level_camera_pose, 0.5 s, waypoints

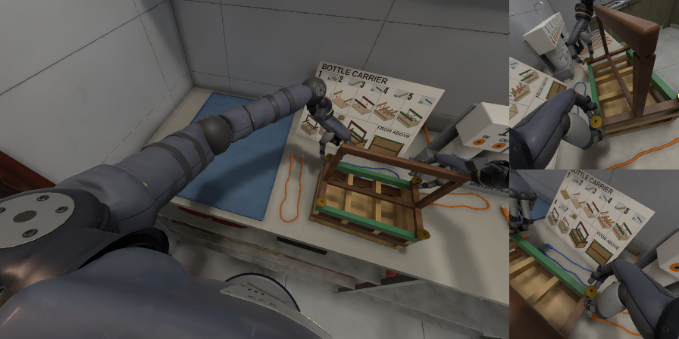R 503 509 319, -27 96 2, 12 1 99, 26, tips 14 26 124, 25 68 126, 6 66 125, -10 41 57, -22 41 51. L 251 508 410, -6 96 -27, -99 -1 17, 26, tips 15 -26 124, 24 -67 126, 6 -68 124, -10 -40 56, -22 -41 52. Base. Head 25 55. Camera 643, 0 82 57, 100 0 0
R626627330473596502512501599026t500500500i500500500m500500500r500500500l500500500 L563627353494596473401499517026t500500500i500500500m500500500r500500500l500500500 B500500500 E500500

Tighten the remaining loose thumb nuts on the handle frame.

R626627330481596480430501572031t501498500i499501499m500504500r500500508l501497508 L563627353515596477417499445031t500502500i500497500m500498501r500499508l501502506 E501499
